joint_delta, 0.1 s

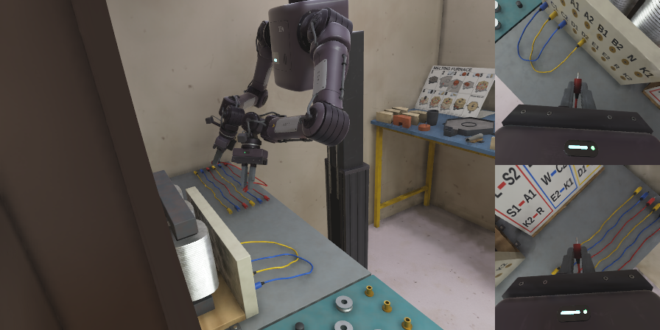R joints 9 31 -46 115 -42 -94 123, 400 -130 1001, 42 -26 -87, -53 -85 0, 13. L joints 32 41 -91 119 45 -104 87, 357 159 1004, 33 38 -86, 75 -66 -1, 13. Torso joints 942. Base. Camera 587 1117 1485, -23 -90 -38, -95 29 -12

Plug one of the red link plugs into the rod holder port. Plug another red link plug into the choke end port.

R504493489502501487504487 L496515498511504508500487 B501498500
